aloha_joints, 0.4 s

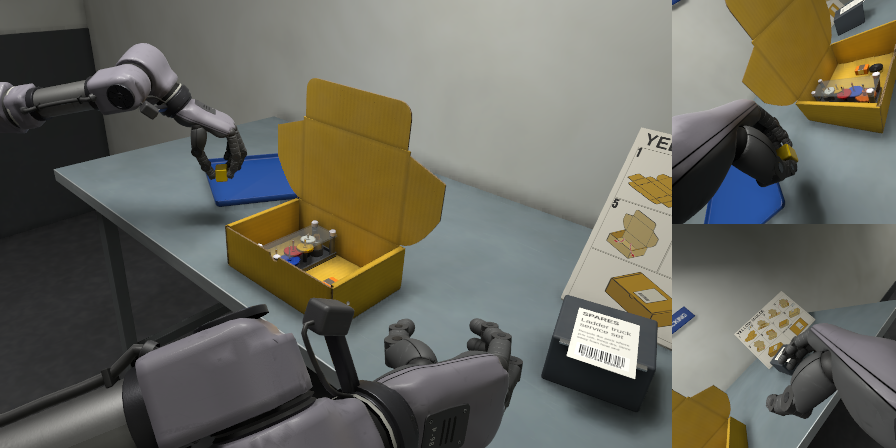R joints 18 20 93 69 -49 36, 638 -232 1013, 26 93 -27, 96 -27 -3, 47, tips 15 16 125, 23 78 125, 5 78 125, -14 78 122, -35 79 110. L joints -12 37 122 24 -64 20, 446 391 918, 9 0 -100, -100 1 -9, 17, tips 15 -30 124, 22 -62 125, 5 -63 125, -12 -58 121, -30 -58 109. Torso joints 491. Base. Camera 465 -581 1317, 18 86 -47, 98 -19 4
[-0.205, 0.648, 2.125, 0.411, -1.112, 0.348, 0.18, 0.015, -0.030, 0.124, 0.022, -0.062, 0.125, 0.005, -0.063, 0.125, -0.012, -0.058, 0.121, -0.030, -0.058, 0.109, 0.319, 0.351, 1.616, 1.204, -0.850, 0.624, 0.49, 0.015, 0.016, 0.125, 0.023, 0.078, 0.125, 0.005, 0.078, 0.125, -0.014, 0.078, 0.122, -0.035, 0.079, 0.110, 0.491, 0.000, 0.000, 0.000]

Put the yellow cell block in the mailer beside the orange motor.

[0.155, 0.270, 1.938, 0.510, -1.376, -0.272, 0.03, 0.017, -0.044, 0.120, 0.021, -0.054, 0.122, 0.005, -0.060, 0.123, -0.012, -0.057, 0.121, -0.031, -0.058, 0.109, 0.321, 0.351, 1.614, 1.206, -0.851, 0.621, 0.49, 0.015, 0.015, 0.125, 0.023, 0.078, 0.126, 0.005, 0.078, 0.126, -0.013, 0.078, 0.122, -0.035, 0.079, 0.110, 0.491, 0.000, 0.000, 0.000]
